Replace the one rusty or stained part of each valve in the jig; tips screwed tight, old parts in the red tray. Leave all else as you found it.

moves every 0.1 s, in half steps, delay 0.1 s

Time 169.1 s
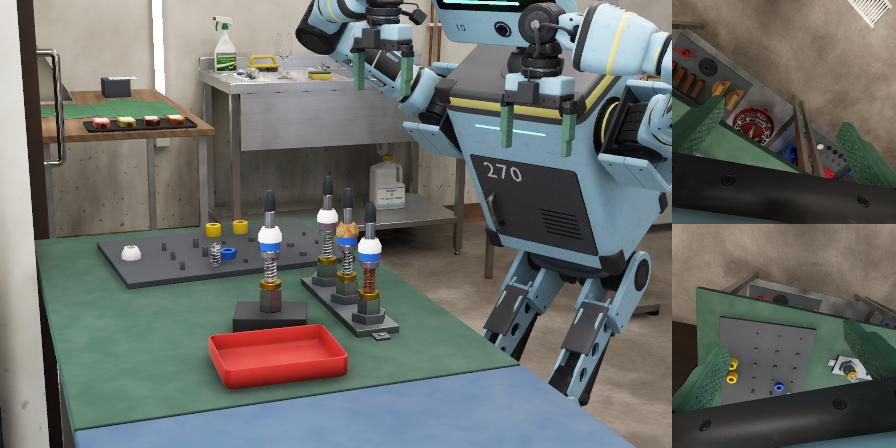C516 R519561716499600500573500432110e487533781 L584580660500600501573501432110e653544632

hold
B501501499
B504504497
B509508494
B514512491
B518515488
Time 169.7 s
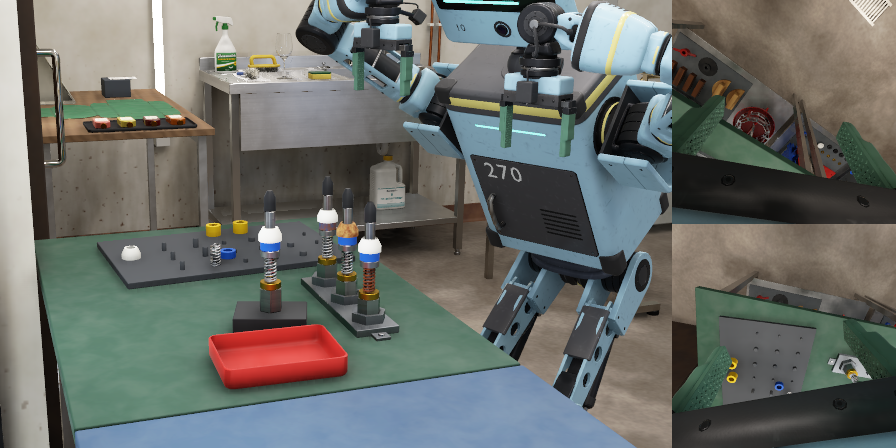C516 R519561715499600500572500431110e487533780 L584580658500600501572501431110e652544629

B521518485
B525522483
B529525481
B532528478
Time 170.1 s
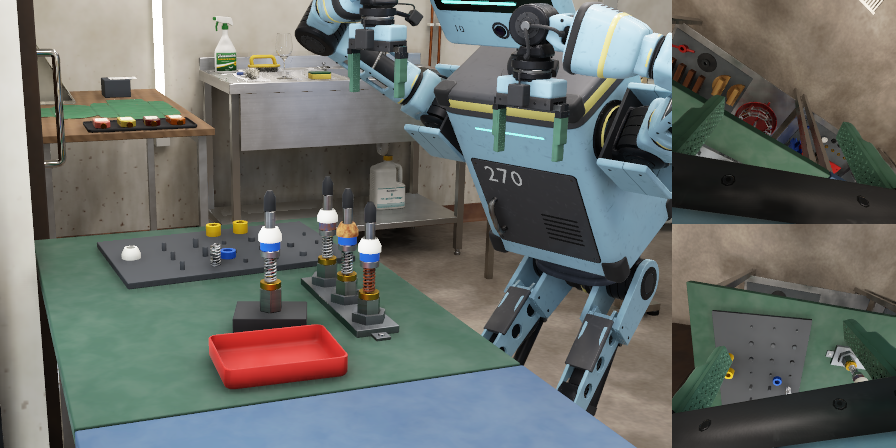C516 R516561707499600500569500428110e488533773 L578580648500600501569501428110e645544616

B535530476
B538532475
B540534473
B541535472
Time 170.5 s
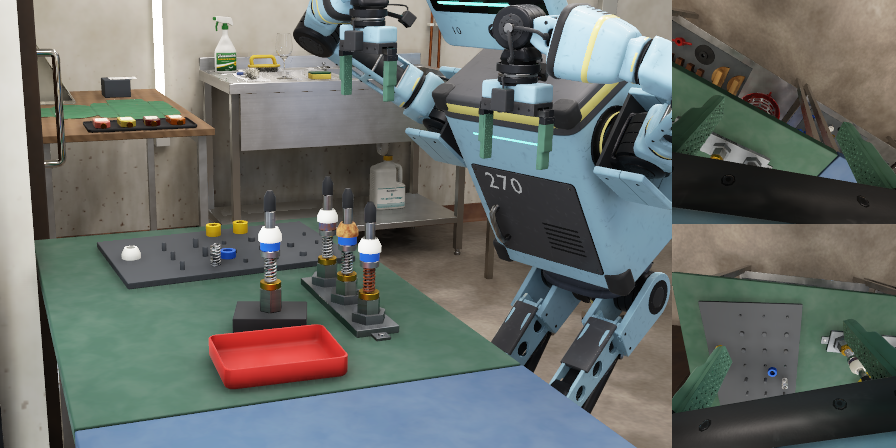C516 R511561694499600500564500423110e487533762 L569580631500600501564501423110e633544594

B542536471
B543536471
B544537470
B544537470
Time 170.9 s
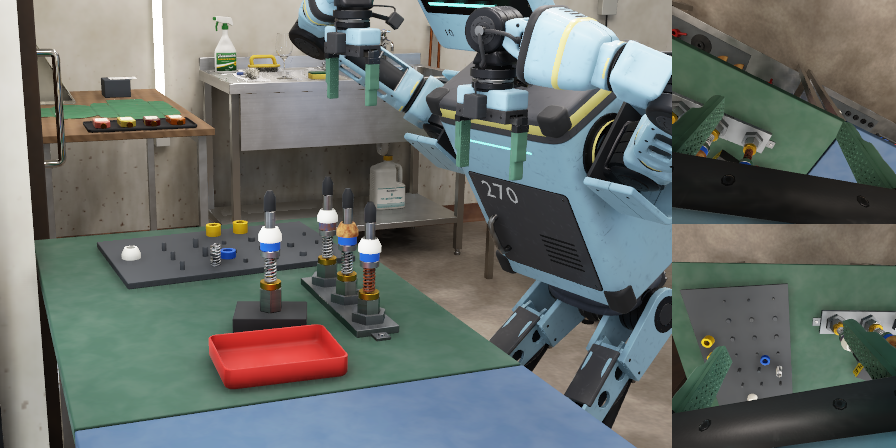C516 R503561679499600500557500418110e486533749 L555580611500600501557501418110e616544569

B543537471
B542536472
B541534473
B539532474
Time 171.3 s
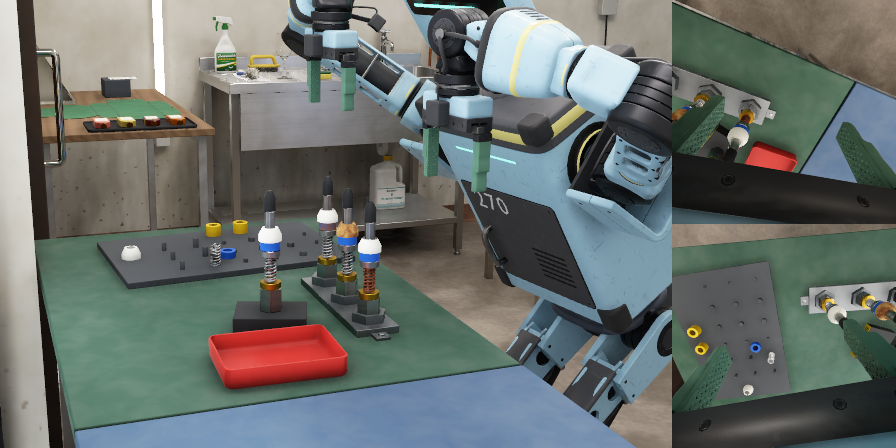C516 R494561664499600500549500413110e483533736 L540580591500600501549501413110e597544544

B536530475
B533529477
B530526479
B527523482
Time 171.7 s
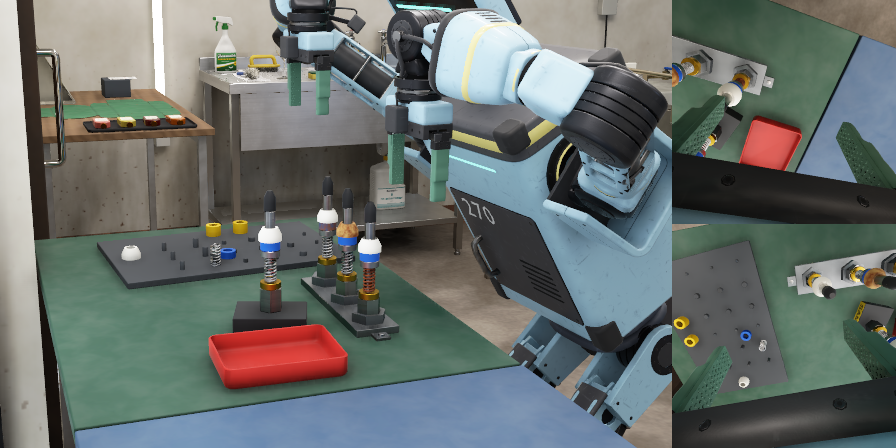C516 R485561653499600500543500410110e480533725 L525580577500600501543501410110e578544526

B523520484
B519517487
B515513490
B511510493
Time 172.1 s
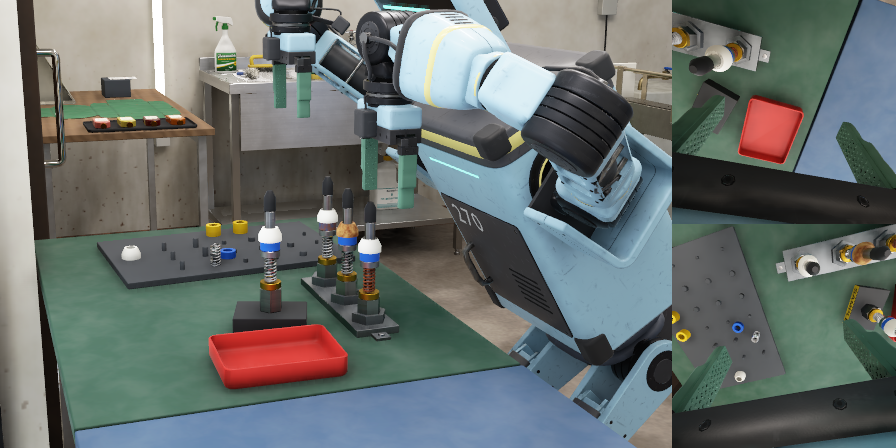C516 R479561645500600500538500408110e477533718 L515580568500600501538501408110e566544514

B507506495
hold
hold
hold
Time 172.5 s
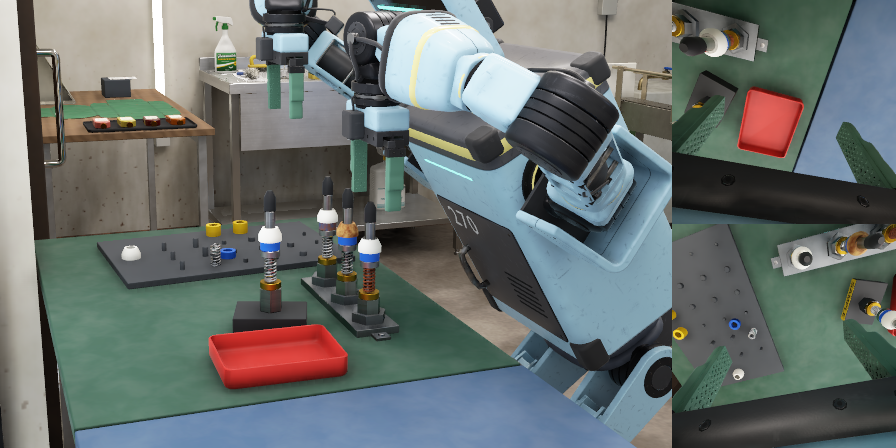C516 R477561643500600500537501407110e476533716 L512580565500600501537501407110e561544510

hold
hold
hold
hold
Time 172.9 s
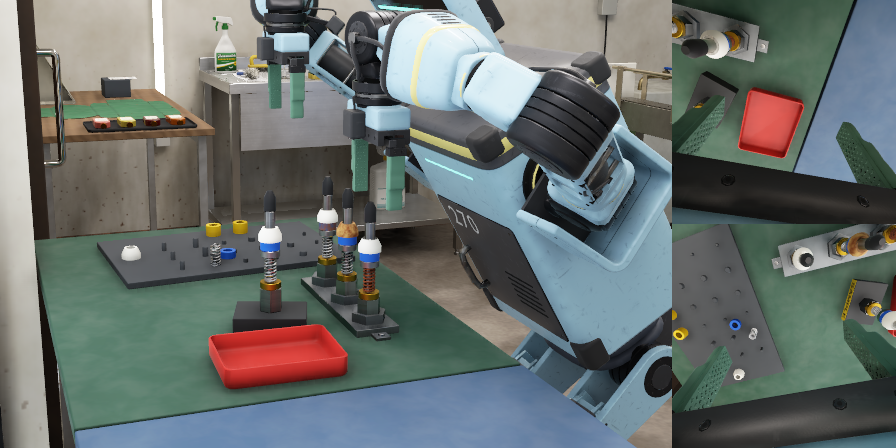C516 R477561643499600500537500407110e476533716 L512580565500600501537501407110e562544510

R501500502500504500460
R504504499500524500460
R506508498500546500460
R510510497500570500460e513482507
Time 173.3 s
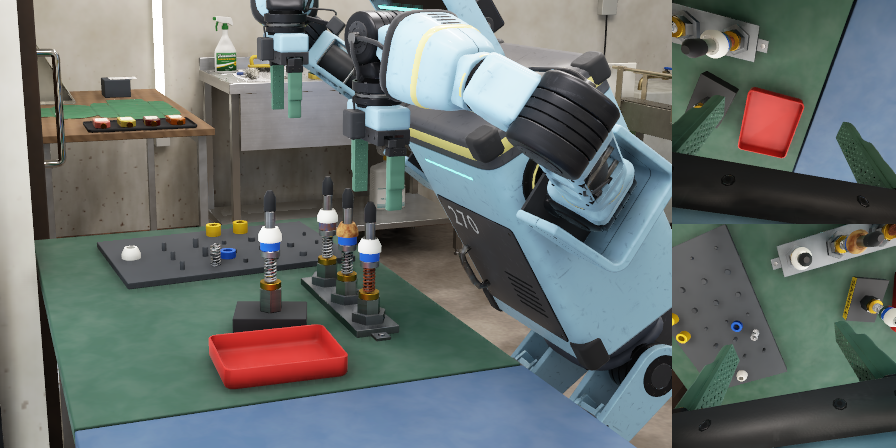C516 R477561643499600500529500404088e476533716 L512580565500600501537501407110e562544510

R513512497500586500460e516480508
R515514496500594500473e505494503
R512516496500596500500e496506498
R512514496500596500500e497504500
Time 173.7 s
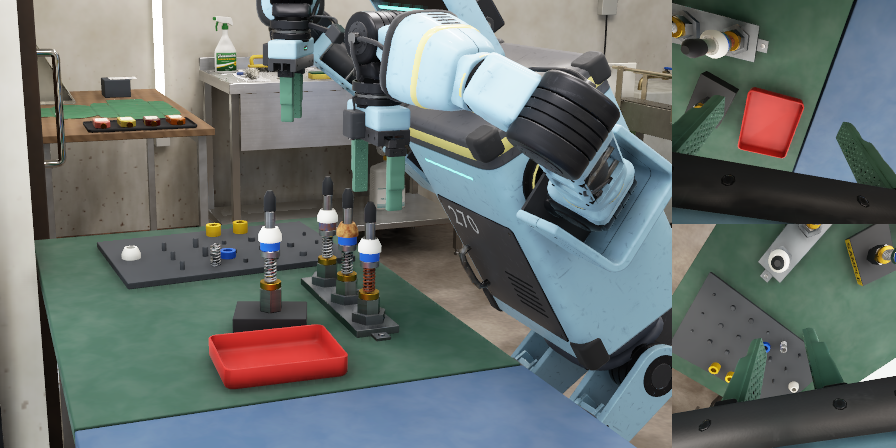C516 R480564643499600500470500405032e478530717 L512580565500600501537501407110e562544510

R513514497500596500500e496506498
R515514496500594500500e497504500
R513514494499596498500e496504498
R513514494500596500500e494506499
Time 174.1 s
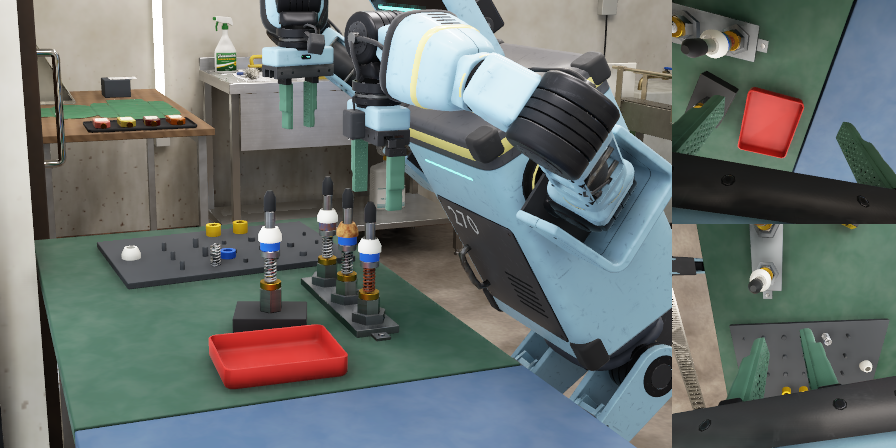C516 R483567642499600501415500448032e478531717 L512580565500600501537501407110e562544510

R513514497500596500500e498502501
R513514497500596500500e496506498
R513514497500596500500e496504498
R515516496500596500500e496504495
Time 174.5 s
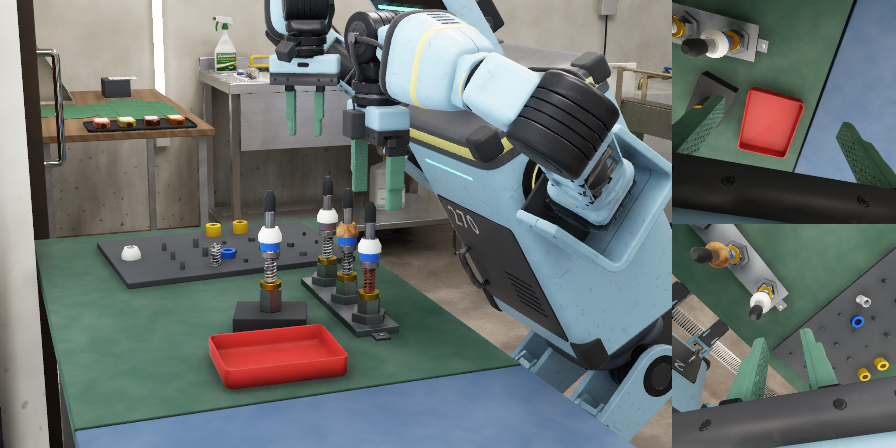C516 R486570641500600500402500518032e477532716 L512580565500600501537501407110e562544510

R513514494500596500500e496504495
R512514496500596500500e498502497
R513514497500596500500e495506497
R513514497500594500500e496504495
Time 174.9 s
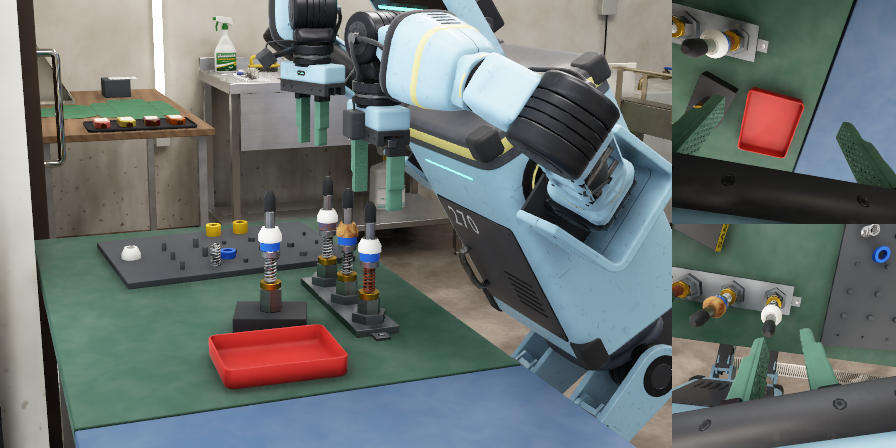C516 R488573640499600500438500578032e476533715 L512580565500600501537501407110e562544510

R515514496502594499500e496504495
R515514496502596499500e492510493
R515514496500596500500e493508495
R513514497500594500500e496504495
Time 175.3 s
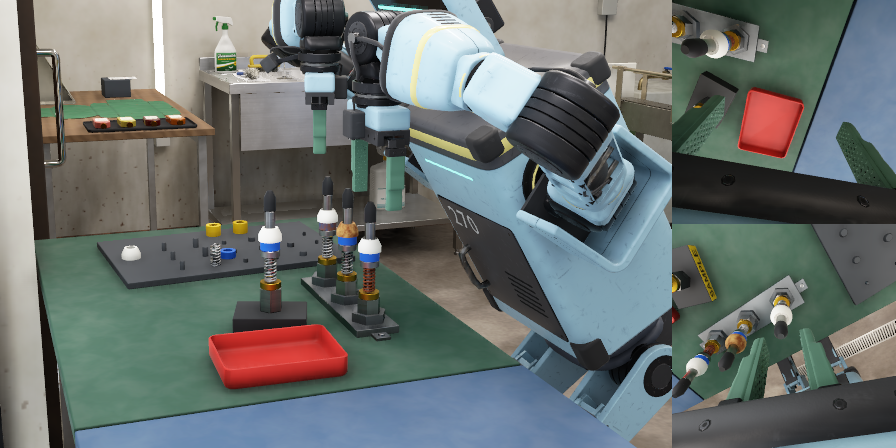C516 R492577639500600500505500600032e475534714 L512580565500600501537501407110e562544510

R512512496500590500500e503494498
R510510497500574500500
R506508498500552500500
R504504499500526500500
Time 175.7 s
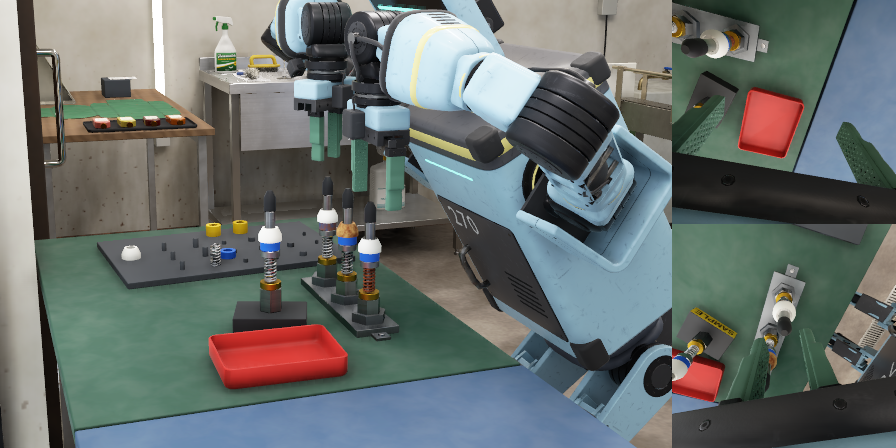C516 R494579639499600500564500577032e476533713 L512580565500600501537501407110e562544510

hold
hold
R498500501500500500500
R498504501500502500500
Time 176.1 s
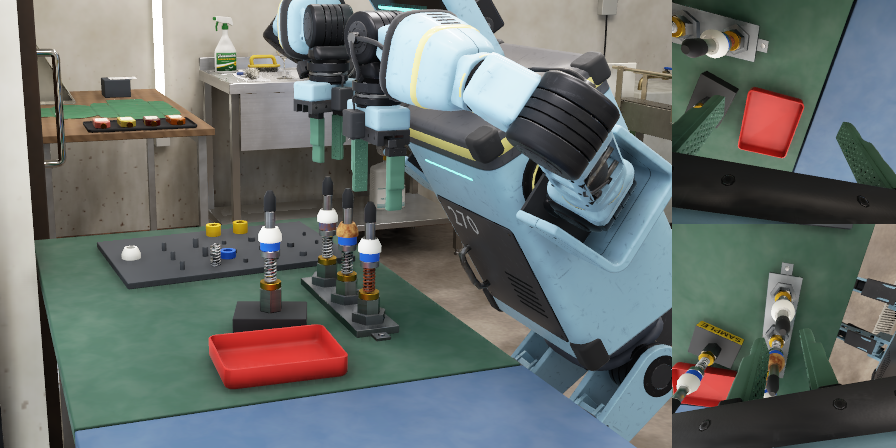C516 R495580639499600500573500569032e476532713 L512580565500600501537501407110e562544510

R499520498500510500500
R500538497500518500500
R500550497500516500500
R499550498500510500500
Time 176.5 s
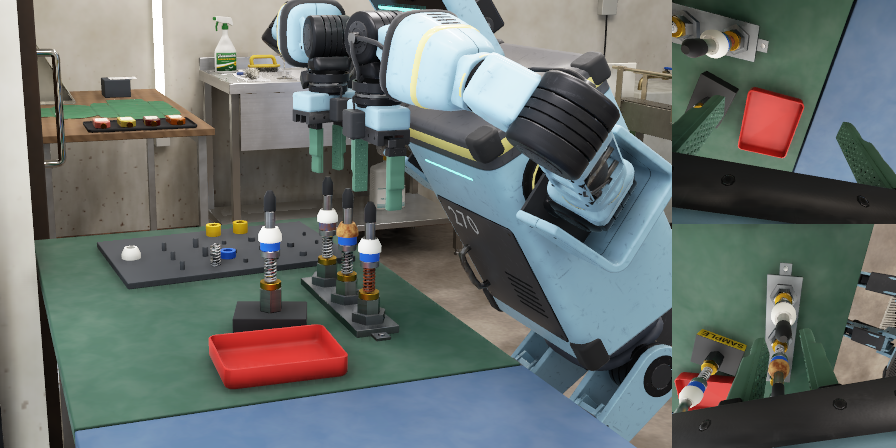C516 R495586638499600500579500562032e476533713 L512580565500600501537501407110e562544510

R500540500
R500528500
hold
R500504500
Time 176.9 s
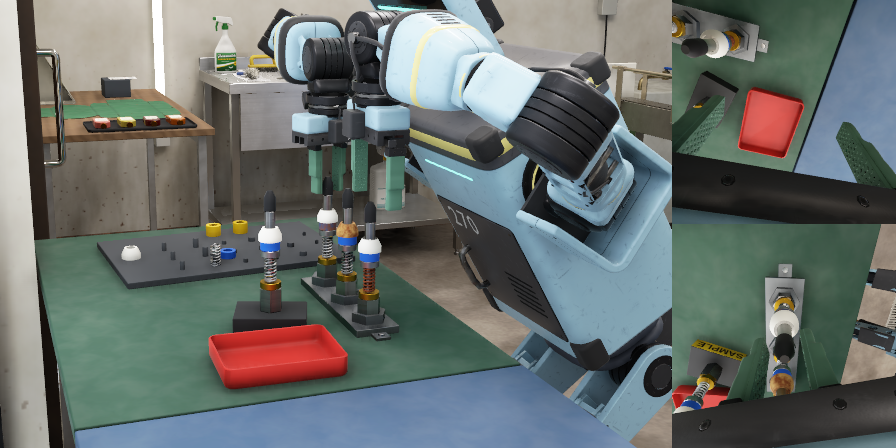C516 R494593638500600500580500560032e474536713 L512580565500600501537501407110e562544510

hold
R500500500500500500468
hold
hold
hold
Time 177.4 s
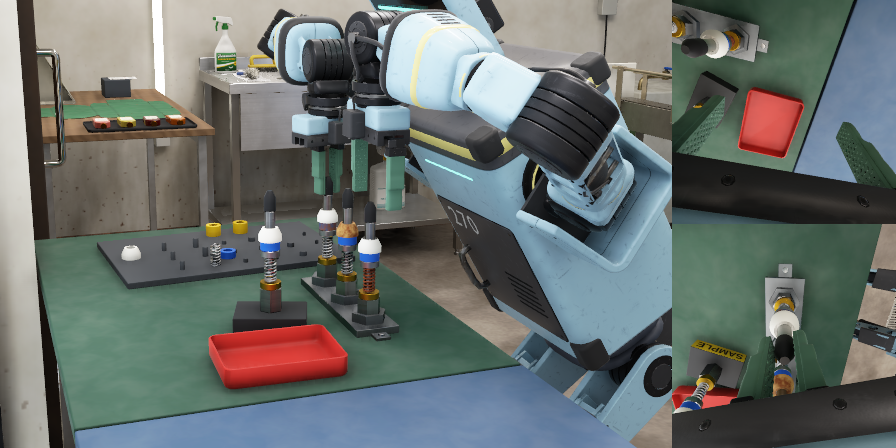C516 R494593638500600500580500560017e473536713 L512580565500600501537501407110e562544510

hold
hold
R500500500500454500500
R500500500500408500500e485524497
R500500500500392500500
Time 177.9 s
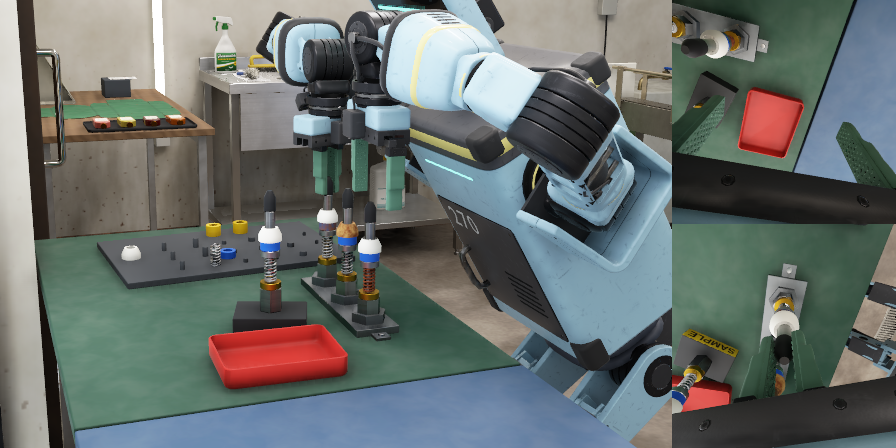C516 R494593638499600500564500577017e473537713 L512580565500600501537501407110e562544510

R500500500500390500500
R501500502500390500500
R501500502500390500500e487528493
R501500502502390499500
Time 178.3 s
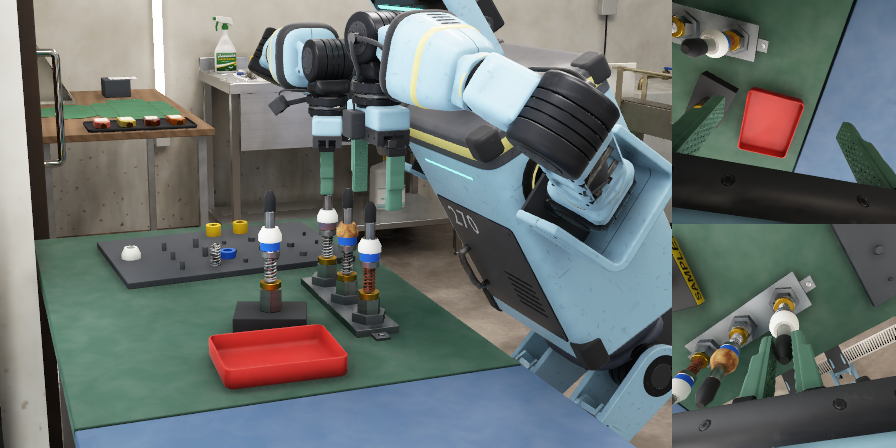C516 R494593638499600499487500599017e469544711 L512580565500600501537501407110e562544510

R501500502502390499500
R501500502502390499500
R501500502502390499500e490526487
R500500500500390500500
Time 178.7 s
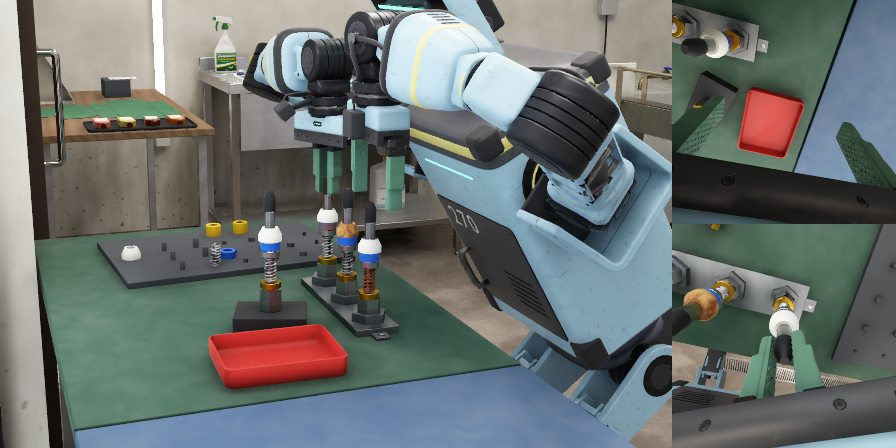C516 R494593638500600500418500558017e466551709 L512580565500600501537501407110e562544510

R500500500500390500500
R500500500500390500500
R500500500502388499500e491526489
R501500502502388499500
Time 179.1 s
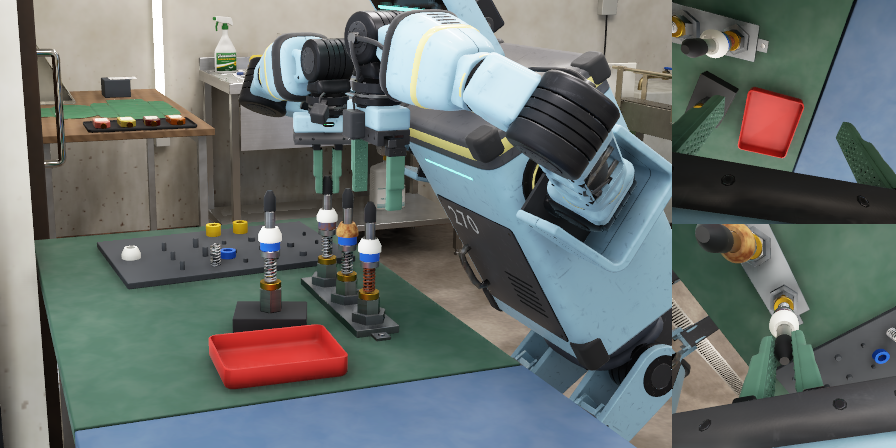C516 R494593638500600499402500478017e464558707 L512580565500600501537501407110e562544510

R501500502500390500500
R501502502500390500500
R500502500502390499500
R500502500502392499500e497512490
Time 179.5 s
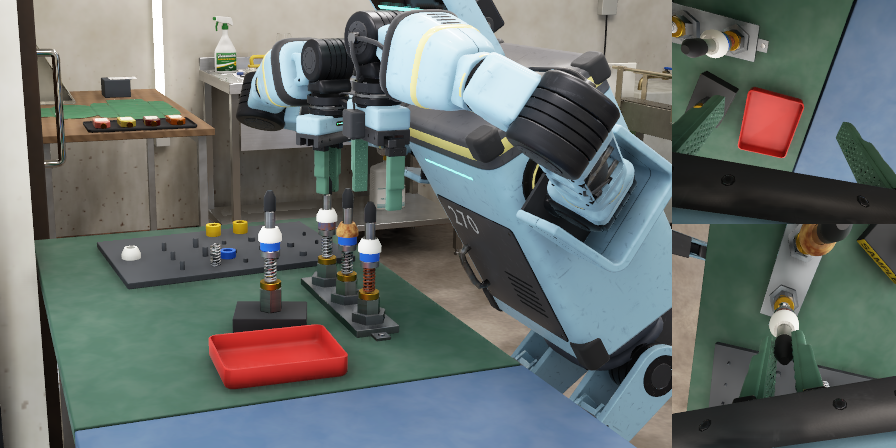C516 R494593638499600499450499413017e462564704 L512580565500600501537501407110e562544510

R500502500502394499500e501496504
R501500502502396499500e501492504
R501500502502394499500e500498500
R501500502502394499500e496508495
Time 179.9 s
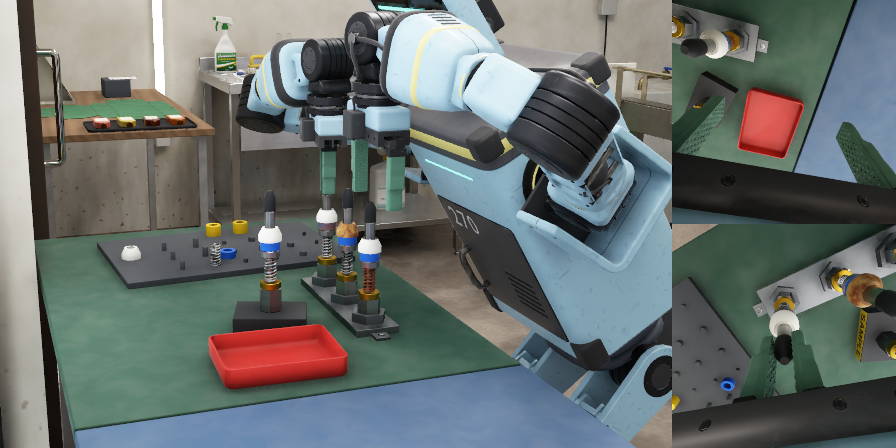C516 R495593638499600500527500404017e462565703 L512580565500600501537501407110e562545510

R500500500502396499500e500498500
R500500500502396499500e498500501
R501500502500394500500e500502497
R500500500500392500500e500500500
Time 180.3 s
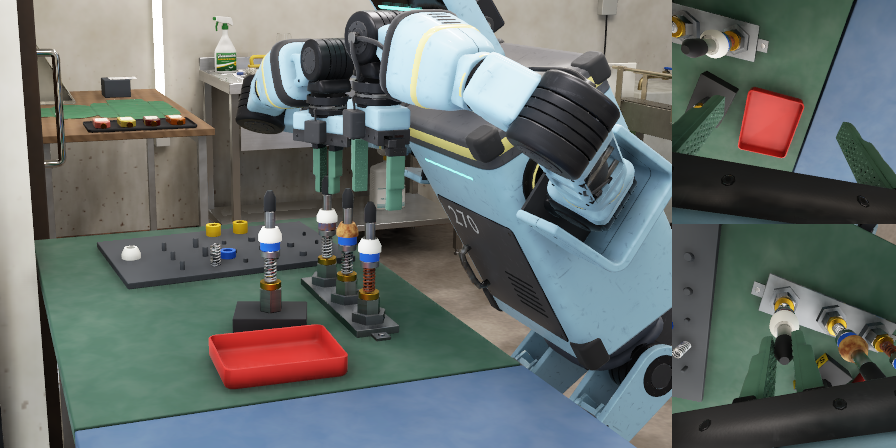C516 R495593638500600500587500452017e462566703 L512580565500600501537501407110e562544510

R500500500502392499500
R500500500502420499500
R500500500500464500500
hold
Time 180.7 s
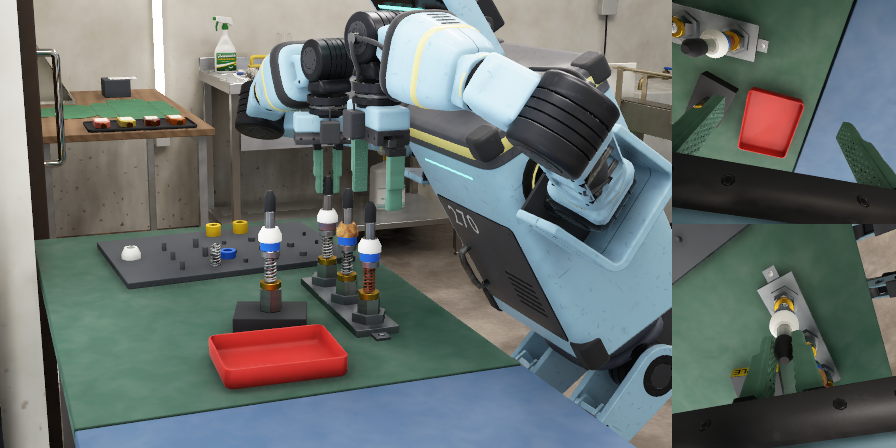C516 R494593638500600500599500515017e461568701 L512580565500600501537501407110e562544510

hold
R500500500500546500511e505470516 Le498500501
R500500500502592499500
R500500500500610500500e508462519
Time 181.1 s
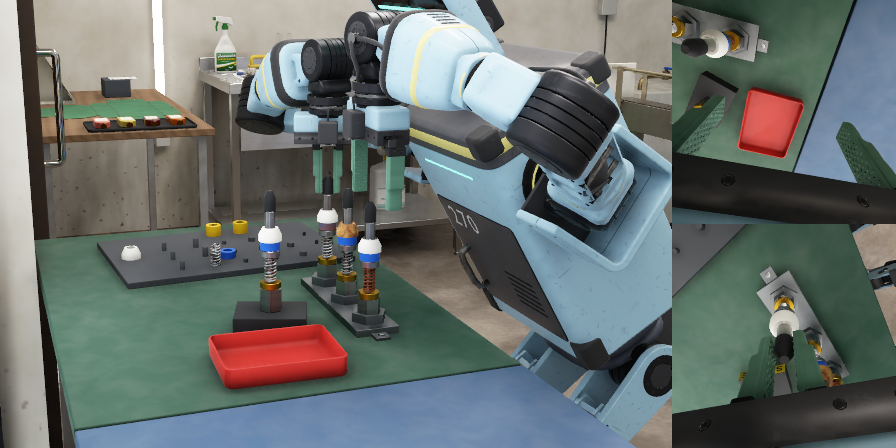C516 R494593638499600500600501493026e462566703 L512580565500600501537501407110e562544510

R500500500500612500500
R498500501500612500500
R498500501500610500500e510468515
R500500500500612500500
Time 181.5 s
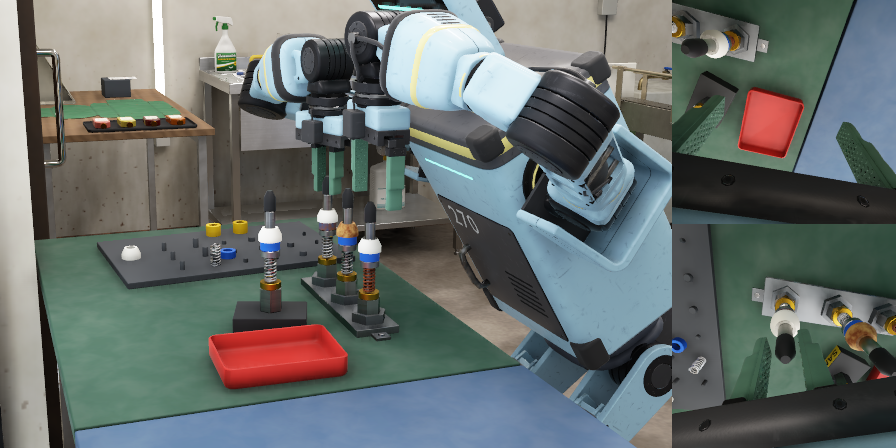C516 R494593638500600500562500421028e463559706 L512580565500600501537501407110e562544510

R500498500500612500500
R500498500500610500500e512468511
R500500500500610500500
R500500500500612500500
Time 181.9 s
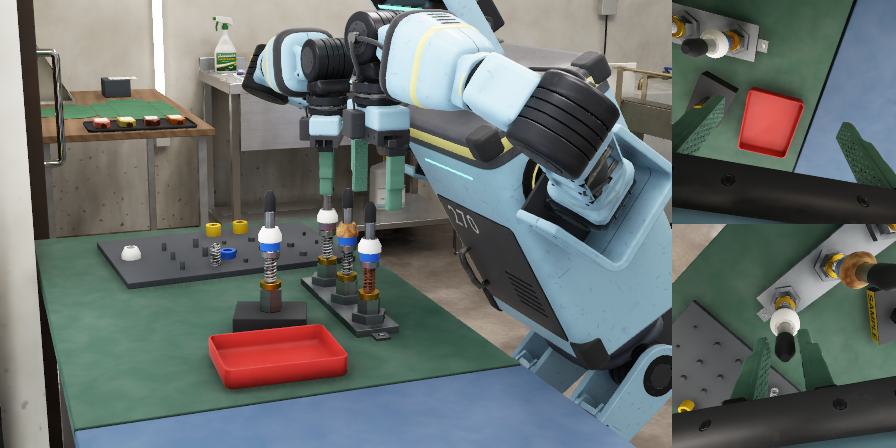C516 R494593638500600500483500401028e465552709 L512580565500600501537501407110e562544510

R500500500500612500500e514468512
R500500500500612500500
R500498500500610500500e517466509
R500498500500610500500
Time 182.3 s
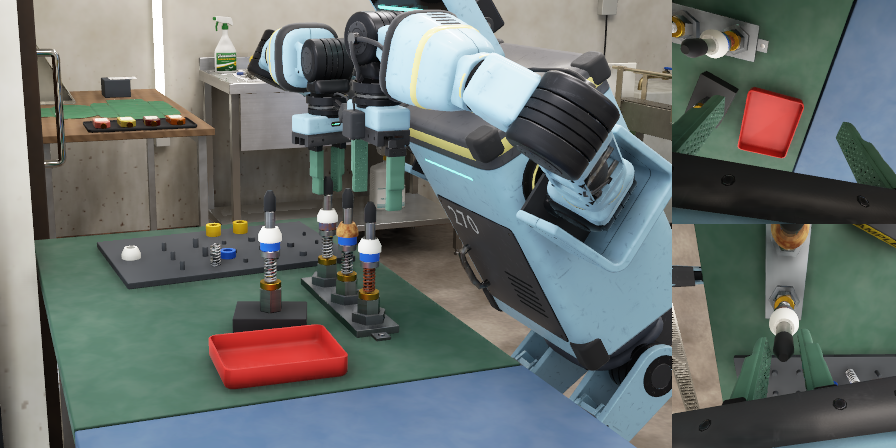C516 R495593638500600500415500447028e468545711 L512580565500600501537501407110e562544510

R500500500500612500500
R500500500500612500500e519466505
R500500500500610500500
R500500500500610500500e522464503
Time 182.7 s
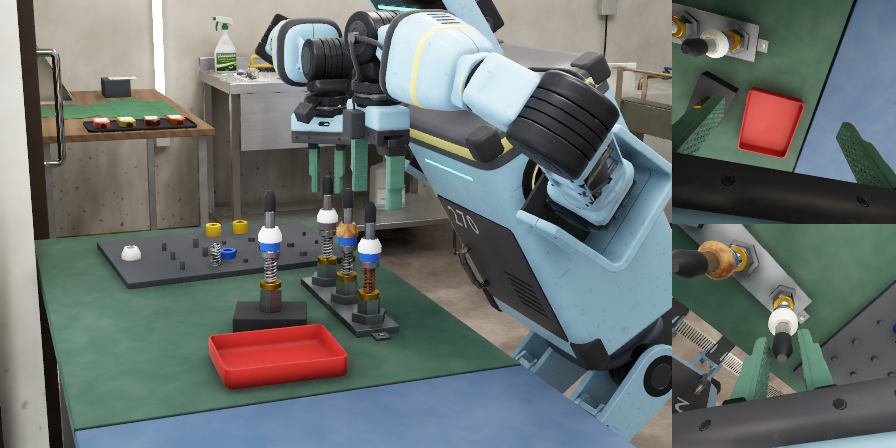C516 R494593638500600500404500528028e472538713 L512580565500600501537501407110e562544510

R500500500500612500500
R500498500500610500500
R500500500500594500473
R500500500500518500500
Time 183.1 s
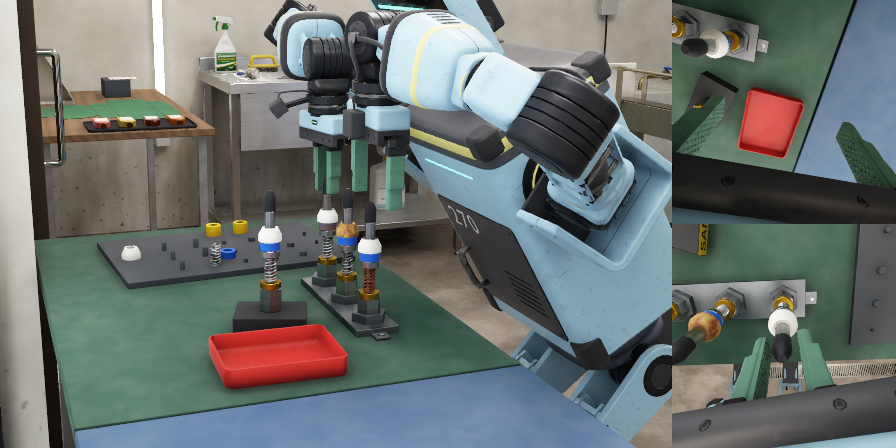C516 R495593638500600500455500589028e477531714 L512580565500600501537501407110e562544510

R500500500500436500500
R500500500500396500500
R500500500500390500500
R500500500500388500500e481532495
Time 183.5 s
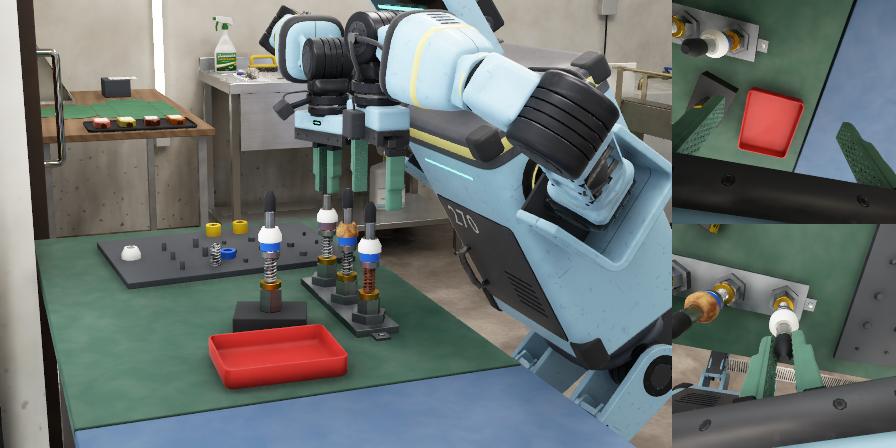C516 R494593638500600500420500560017e474535713 L512580565500600501537501407110e562544510

R500500500500388500500
R500500500500390500500
R500500500500390500500e484530492
R501500502500388500500
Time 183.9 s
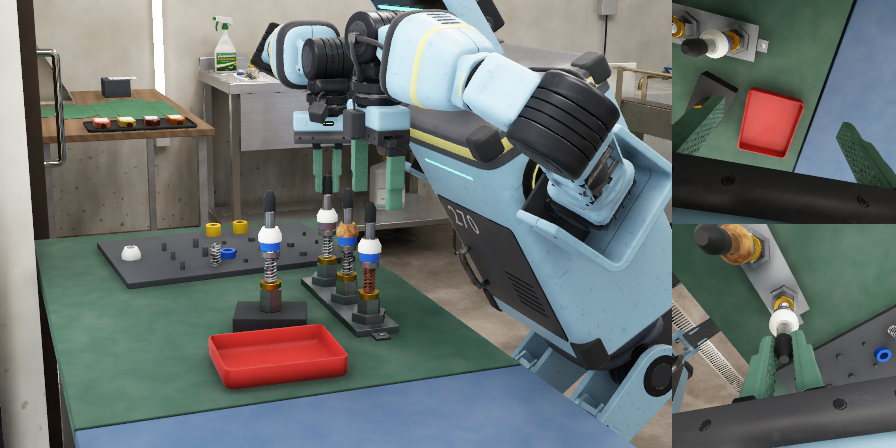C516 R494593638500600499402500482017e470542712 L512580565500600501537501407110e562544510

R501500502501388502500
R500500500501390502500e487528490
R500502500502388499500
R500502500502388499500
